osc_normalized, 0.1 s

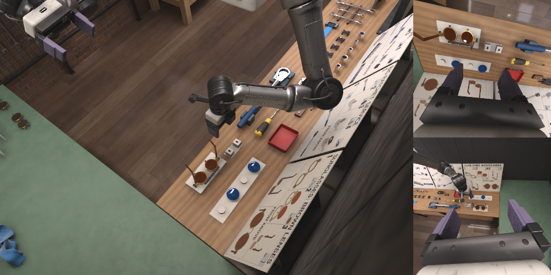R 568 -49 630, -14 85 -51, 98 21 7, 94. L 369 208 239, 1 -6 -100, -100 1 -1, 70. Camera 804 602 1070, -37 -41 -84, -61 78 -11

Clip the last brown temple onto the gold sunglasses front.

[0.000, 0.000, 0.000, 0.000, 0.000, 0.000, -1.00, 0.000, 0.000, 0.000, 0.000, 0.000, 0.000, -0.49]
